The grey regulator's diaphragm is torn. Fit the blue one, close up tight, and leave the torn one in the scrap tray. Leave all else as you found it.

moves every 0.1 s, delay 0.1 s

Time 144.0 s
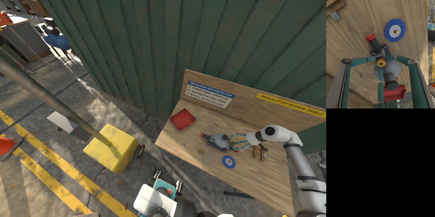C555 R628703317478597511403478498038t500475699i522512699m478513699e635636219

R498498499485567508500
R498499500484567507500
R499499500484566506500e498492503
R498499500486558504500
R498498500489546502500
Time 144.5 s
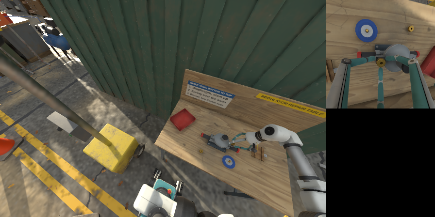C555 R628703316479597511453480586038t500475699i522512699m478513699e634633219

R498498499493528501500
hold
hold
R498499500500501500500
R498499500
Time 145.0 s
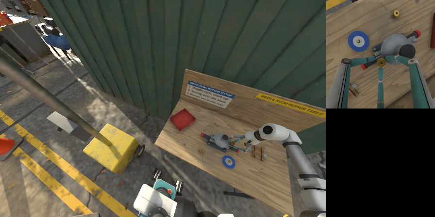C555 R628703316481598509494489599038t500475699i522512699m478513699e634631220

hold
Rt500502500i498500500m502499500
R498498499500499499500t500505500i496498500m504498500
R498499499500498499500m504498500
R498499500500497499500t500505500i497498500m504498500
R499499500501496499500t500504500i497498500m504497500
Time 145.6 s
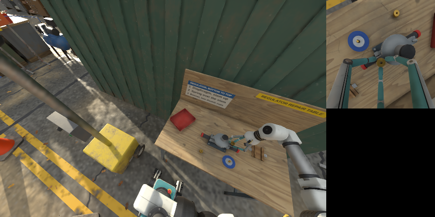C555 R628703316481598509493489599030t500479699i518511699m481511699e634631220

R499498500502489498500t500501500i500500501m500499500
R498498499503480497500t500507498i491495497m508495497
R498498500506462495500t500514495i483490493m516491493
R498499500509446493500t500518493i478486490m522488491
R498498500511435493500t500513496i483488494m517491494e501505501
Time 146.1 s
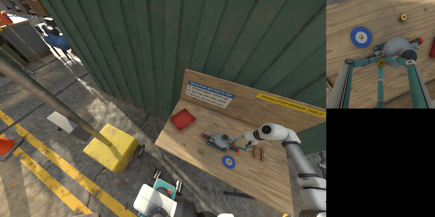C555 R628703316483598508469486594023t500483699i516510699m484508698e634631221

R498498500511432493500t500513496i483488494m517491494
R498498500511431494500t500511497i485488494m517491494
R499498500512431494500e501505501
R499498499512430494500m517492493
R499498499512430494500t500512496m518492493
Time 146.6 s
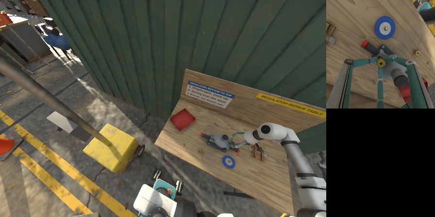C555 R628703316484598508403483519022t500483698i515510698m484508699e634633221

R499498499512430494500i487488495
R499498499512431494500e501505500
R499498499512431494500
R499498499512430494500
R499498499512430494500t500514495i485487494m522491491
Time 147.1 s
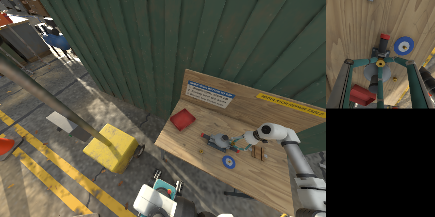C555 R628703316484598508438496422022t500483698i514510698m484508699e635635221

R499498500512430494500t500512496i488489495m519493492e501505500
R499498499512430495500t500514496i486488495m522491491
R499498499512430495500t500517495i484487494m525490490
R499498499512431495500t500519493i481486492m527488488
R499498500512431494500t500513495i488491496m518493493e501505499
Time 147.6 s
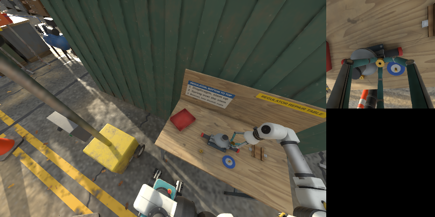C555 R628703316483598508540514409022t500482699i515508697m485508699e636638221

R499498500512430494500t500516494i485490495m520492492
R498498500512430494500t500518494i482489494m522491492
R498498500512430495500t500521493i479488492m524489491e501504500
R499498500512430495500m523488491
R499498500512431495500t500520493i478488491m522488491
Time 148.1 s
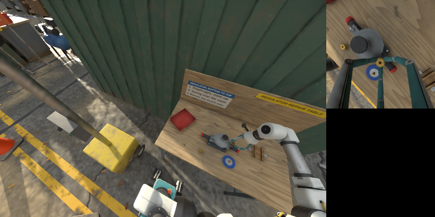C555 R628703316484598508598517495022t500482699i516507698m486508698e636640222

R499498500512432495500t500517494i480489492m519489492
R499498500511441496500t500515495i482491493m516490494e501503499
R499498499510453498500t500513495i484492494m513492495
R499498499506471499500
Rt500513496
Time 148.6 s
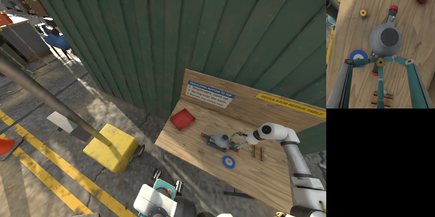C555 R628703316483598508560504580022t500482699i516508699m486508698e636641221

Ri483491493
hold
hold
R499498500501502501500t500506498i491495497m507495498
R499498500500506502500t500500499i500499500m500500501
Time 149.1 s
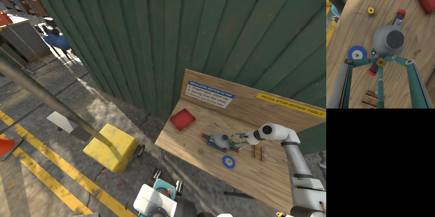C555 R628703316482598509551502586022t500483698i517508699m486508697e636641221

R499498499498516504500t500499500i501501500m499501500
R499499499495529506500t500499500i501501500m499501500
R499499499492545508500t500499500i501502499m498501499
R499499499489557508500t500498500i502502500m498501500e501499497
R499499499487564508500t500497500i503502500m497501500
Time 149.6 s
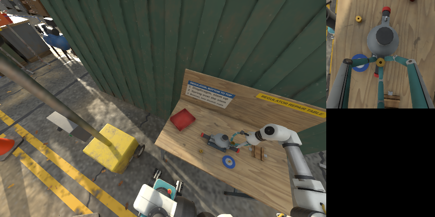C555 R628703316478597510580512558028t500479698i519510699m484510698e636642220

R498498500485567508500t500498500m498500500
R498498500485567508500t500498500i502501500m498501500
R498498499485567508500t500498501i501501500m498501501e500496498
R499499499485567508500i501501500m497501501
R499499499485568508500m497501501
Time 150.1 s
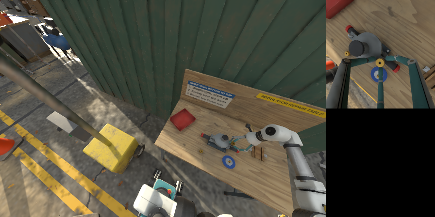C555 R628703316477597511587525459036t500475699i522512699m480512698e636641219

R498499499484568508500t500499500i500501500m498501501
R498499500484567508500e499496499
R498498500484567508500
R498498499485567508500
R499499499485568507500
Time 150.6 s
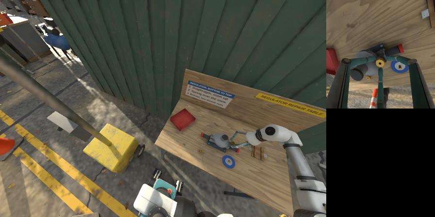C555 R628703317477597512493510401039t500474699i522513699m478513699e636639219

R499499499484568508500e499495499
R498498500484567508500
R498498500484567508500
R498498500484567508500
R499499499484567508500e499496501
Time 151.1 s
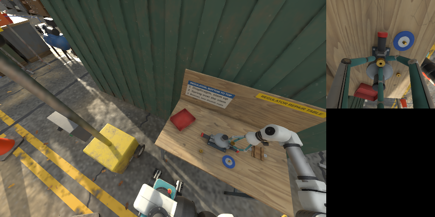C555 R628703317477597512416487447039t500474699i522513699m478513699e635637219

R499499499485567507500
R499498499485568507500
R498498499485568508500e499495500
R498498499484567508500
R498499500484567507500
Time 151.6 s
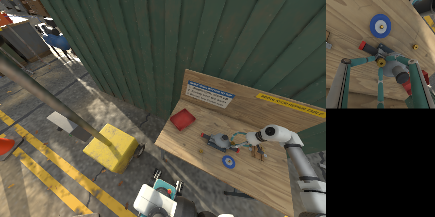C555 R628703316478597512417475549039t500474699i522513699m478513699e635634219

R498498501485566506500e498492504
R498498500487558504500
R498498499489546503500
R498499499493528501500
hold
